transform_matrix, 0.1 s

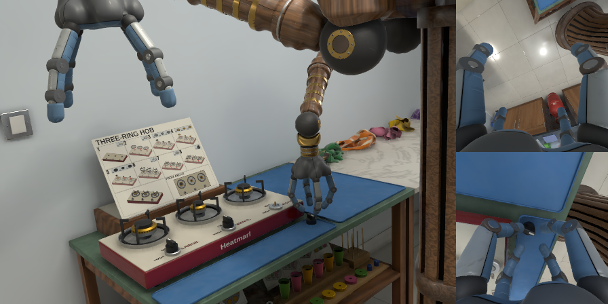R 368 -222 70, -1 0 -100, -59 81 0, 53, tips 0 -37 179, 36 0 179, 0 36 179, -36 0 179. L 359 625 580, 0 0 -100, 0 -100 0, 195, tips 0 110 179, 110 0 179, 0 -110 179, -110 0 179. Base. Camera -171 1145 661, 51 -82 -25, -86 -51 -10
right matrix: -0.806 -0.592 -0.008 0.368 -0.592 0.806 0.000 -0.222 0.006 0.005 -1.000 0.070; gripper: 0.053; thumb: 0.000 -0.037 0.179; index: 0.036 0.000 0.179; middle: 0.000 0.036 0.179; ring: -0.036 0.000 0.179
left matrix: 1.000 -0.002 0.000 0.359 -0.002 -1.000 -0.001 0.625 0.000 0.001 -1.000 0.580; gripper: 0.195; thumb: 0.000 0.110 0.179; index: 0.110 0.000 0.179; middle: 0.000 -0.110 0.179; ring: -0.110 0.000 0.179
base: 0.000 0.000 0.000

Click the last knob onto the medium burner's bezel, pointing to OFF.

right matrix: -0.806 -0.592 -0.007 0.368 -0.592 0.806 0.001 -0.220 0.005 0.005 -1.000 0.049; thumb: 0.000 -0.036 0.178
left matrix: 1.000 -0.002 0.001 0.359 -0.002 -1.000 -0.001 0.625 0.001 0.001 -1.000 0.580
